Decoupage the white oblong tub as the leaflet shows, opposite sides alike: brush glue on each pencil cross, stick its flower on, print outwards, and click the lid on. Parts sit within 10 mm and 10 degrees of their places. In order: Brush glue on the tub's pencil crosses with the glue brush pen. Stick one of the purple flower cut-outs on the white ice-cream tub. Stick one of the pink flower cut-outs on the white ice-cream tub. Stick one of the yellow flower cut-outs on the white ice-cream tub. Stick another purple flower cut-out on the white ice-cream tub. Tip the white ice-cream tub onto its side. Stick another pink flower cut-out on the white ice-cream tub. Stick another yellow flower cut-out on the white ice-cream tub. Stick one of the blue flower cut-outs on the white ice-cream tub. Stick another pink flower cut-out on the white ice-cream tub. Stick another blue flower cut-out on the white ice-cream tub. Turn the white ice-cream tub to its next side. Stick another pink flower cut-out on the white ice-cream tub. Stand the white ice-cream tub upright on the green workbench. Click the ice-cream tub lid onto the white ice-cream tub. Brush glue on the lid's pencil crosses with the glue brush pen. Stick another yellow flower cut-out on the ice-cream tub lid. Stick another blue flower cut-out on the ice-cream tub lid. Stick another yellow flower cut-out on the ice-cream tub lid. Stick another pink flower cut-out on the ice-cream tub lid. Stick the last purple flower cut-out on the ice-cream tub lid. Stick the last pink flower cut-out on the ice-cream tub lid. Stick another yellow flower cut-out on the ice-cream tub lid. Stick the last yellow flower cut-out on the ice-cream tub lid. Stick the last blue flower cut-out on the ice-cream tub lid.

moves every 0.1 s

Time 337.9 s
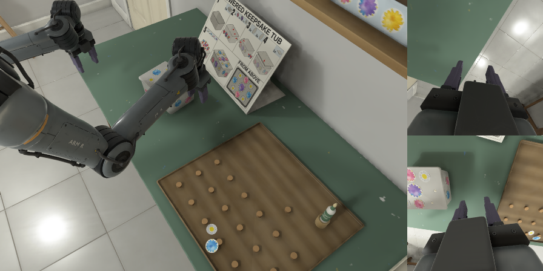C554 R497695429513598514577499436042e447648348 L395696474501600500437501422055e331650423

R511519444511532494500
R511518444511532493500
R511517444511532493500
R510516442511532495500
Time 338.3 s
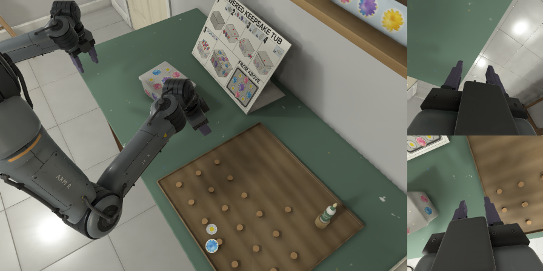C554 R502703403532593519537507407042e445653315 L395696473501600500437501422055e331650423

R509515441510532497500
R507514441506532503500
R506513441502533510500
R504513441501533514500
